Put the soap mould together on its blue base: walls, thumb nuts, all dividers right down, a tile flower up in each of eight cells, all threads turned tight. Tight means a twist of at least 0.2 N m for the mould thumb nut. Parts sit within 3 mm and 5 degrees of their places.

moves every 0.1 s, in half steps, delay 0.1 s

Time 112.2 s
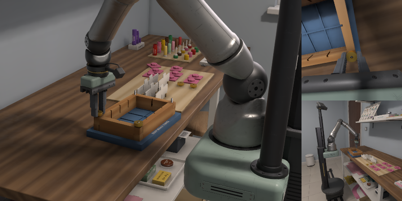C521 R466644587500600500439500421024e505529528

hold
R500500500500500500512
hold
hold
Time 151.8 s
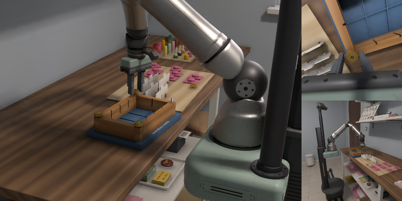C521 R493644641500600500452500412036e499536565

R500500500500390500500
R500500500500390500500
R501500499500390500500
R501500499499390499500
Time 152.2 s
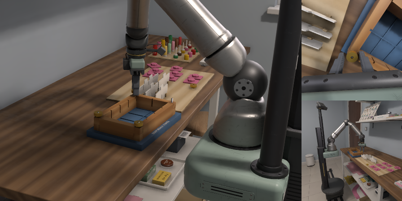C521 R493644640500600501534501406036e507530570

R500500500499392499500
R499498501500390500500
R500498500500390500500
R501500499500390500500
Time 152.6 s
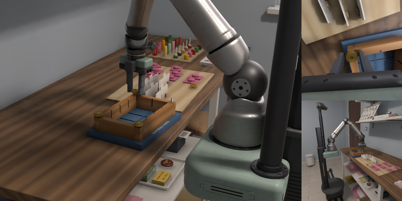C521 R493644640500600501593500464036e514526575

R500500500500392500500e525490520
R500500500499392499500
R497500500499390499500
R500500500500390500500
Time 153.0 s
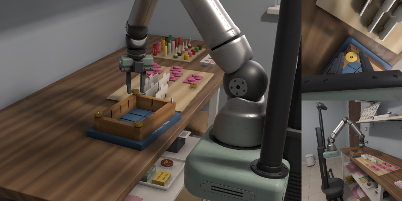C521 R493644640500600500589499546036e520524580

R500500500499390501500
R500500500500390500500
R501500501500390500500
R501500499500390500500
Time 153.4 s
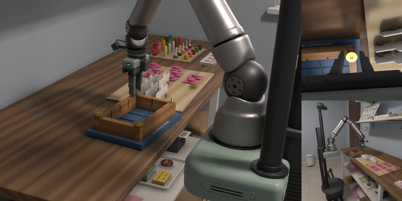C521 R493644640500600500524500597036e527522585

R500500500500392500500
R500500500500390500500
R500500500500390500500
R500500500500404500500
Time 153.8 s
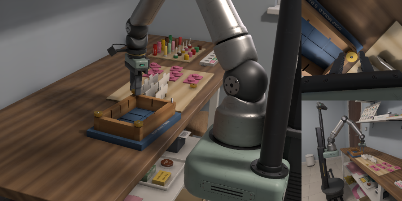C521 R493644640500600500443500582036e534522590

R500500500500428500500e511502509
R500500500500456500484
R499500499500482500500
hold
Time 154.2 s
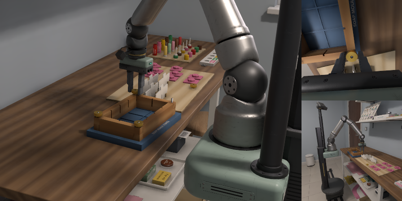C521 R493644640500600500412500547024e535522591

hold
R500500500500512500494
R500500500500534500500
R500500500500562500500
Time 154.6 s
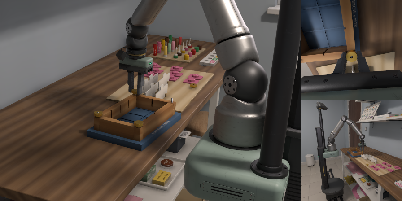C521 R493644640500600500415500553024e535522591

R500500500500588500500
R500500500500604500500
R500500500500610500500
R500500500500610500500
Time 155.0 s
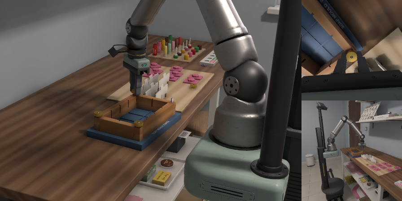C521 R493644640500600500469500595024e529522587

R500500500500610500500
R500500500500610500500
R500500500500610500500
R500500500500610500500
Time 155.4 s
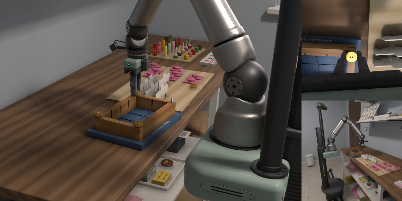C521 R493644640500600500551500586024e523523582

R500500500500610500500
R500500500500610500500
R501500501500608500500e464512474
R501500501500610500500
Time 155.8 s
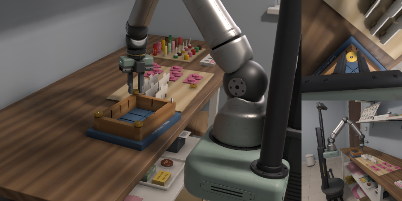C521 R493644640500600500598500518024e516525577

R501500501500610500500
R501500501500610500500
R501500501501610499500
R501500501501610499500
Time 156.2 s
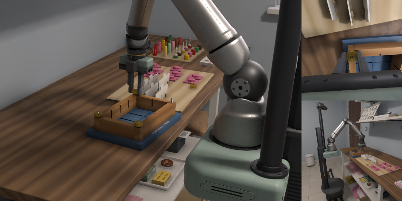C521 R493644640500600500579500438024e509528572

R501500501500610500500
R501500501500610500500
R500500500500610500500
R500500500500608500500
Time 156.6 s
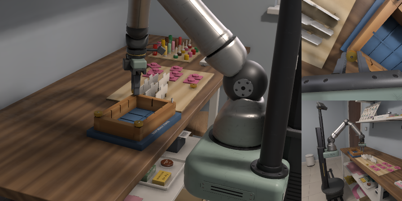C521 R493644640500600500506500400024e502533567

R500500500500610500500e461534473
R500500500499610499500
R500500500499610499500
R500500500501596499500
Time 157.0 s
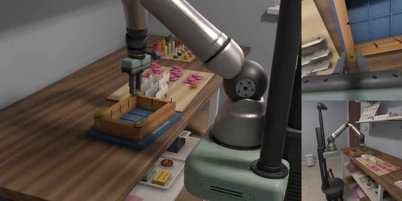C521 R493644640500600500429500430024e494541562

R500500500501572499500
R500500500500544500500
R500500500500518500500
hold
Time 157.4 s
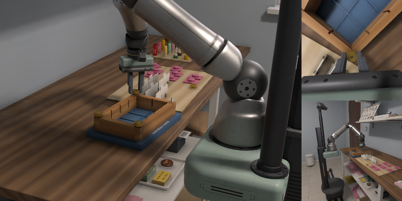C521 R493644640500600500405500470024e492544560

hold
R500500500500500500512
hold
hold
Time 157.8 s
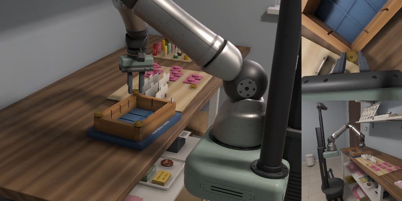C521 R493644640500600500404500471036e492544560

hold
R500500500500496500500
R500500500500478500500
R500500500500454500500
